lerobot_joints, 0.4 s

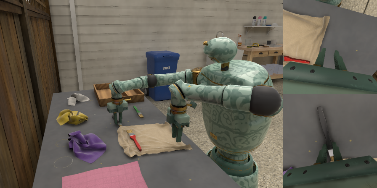R joints 99 29 -76 63 118 -116 -25, 670 -231 16, 1 0 -100, -99 -13 -1, 18. L joints 133 38 -109 111 138 -97 97, 499 158 102, 0 0 -100, 2 100 0, 27. Torso joints 165. Base. Camera 886 816 563, -31 -89 -33, -94 33 0
{"right_j1.pos": 99.0, "right_j2.pos": 28.6, "right_j3.pos": -76.5, "right_j4.pos": 63.4, "right_j5.pos": 117.6, "right_j6.pos": -116.2, "right_j7.pos": -25.4, "right_grip.pos": 16, "left_j1.pos": 133.4, "left_j2.pos": 38.3, "left_j3.pos": -108.8, "left_j4.pos": 111.4, "left_j5.pos": 137.6, "left_j6.pos": -97.2, "left_j7.pos": 96.9, "left_grip.pos": 25, "t1.pos": 164.8, "forward.pos": 0.0, "left.pos": 0.0, "turn_left.pos": 0.0}

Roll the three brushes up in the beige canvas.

{"right_j1.pos": 99.1, "right_j2.pos": 28.6, "right_j3.pos": -76.4, "right_j4.pos": 62.3, "right_j5.pos": 118.1, "right_j6.pos": -116.8, "right_j7.pos": -26.1, "right_grip.pos": 11, "left_j1.pos": 133.4, "left_j2.pos": 38.2, "left_j3.pos": -108.8, "left_j4.pos": 111.4, "left_j5.pos": 137.6, "left_j6.pos": -97.2, "left_j7.pos": 97.0, "left_grip.pos": 25, "t1.pos": 164.7, "forward.pos": 0.0, "left.pos": 0.1, "turn_left.pos": 0.0}
